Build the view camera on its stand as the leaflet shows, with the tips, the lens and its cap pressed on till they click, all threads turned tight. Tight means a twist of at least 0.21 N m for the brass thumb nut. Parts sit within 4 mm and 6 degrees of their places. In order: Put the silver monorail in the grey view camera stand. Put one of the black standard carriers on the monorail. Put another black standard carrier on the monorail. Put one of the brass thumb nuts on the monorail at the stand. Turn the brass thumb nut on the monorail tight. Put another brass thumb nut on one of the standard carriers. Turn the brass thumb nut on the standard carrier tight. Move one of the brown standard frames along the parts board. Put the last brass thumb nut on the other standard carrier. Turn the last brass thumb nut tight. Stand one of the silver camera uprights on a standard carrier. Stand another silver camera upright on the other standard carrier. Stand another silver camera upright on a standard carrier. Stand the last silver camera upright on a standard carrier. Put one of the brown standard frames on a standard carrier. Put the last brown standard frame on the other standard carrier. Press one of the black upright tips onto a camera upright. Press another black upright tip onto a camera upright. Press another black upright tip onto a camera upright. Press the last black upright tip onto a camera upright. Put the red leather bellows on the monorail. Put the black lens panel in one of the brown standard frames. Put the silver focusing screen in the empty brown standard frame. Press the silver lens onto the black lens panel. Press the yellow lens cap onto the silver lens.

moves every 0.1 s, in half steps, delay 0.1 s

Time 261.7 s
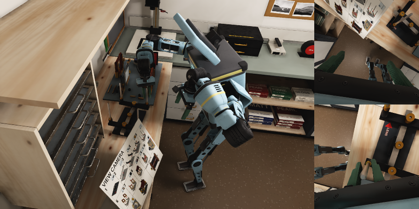C542 R490747539511593464404500471037e496700635 L535705466474596494479500598110e591682412

hold
hold
R500490500e500488500
R500474500e501480502
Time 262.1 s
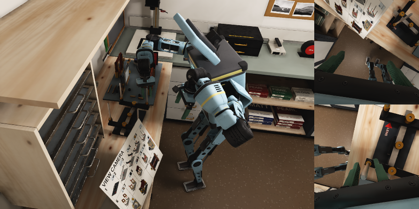C542 R490746539511593464404500471037e496699635 L535705466474596494479500598110e591682412

R500456500
R500442500
R500428500
R500414500
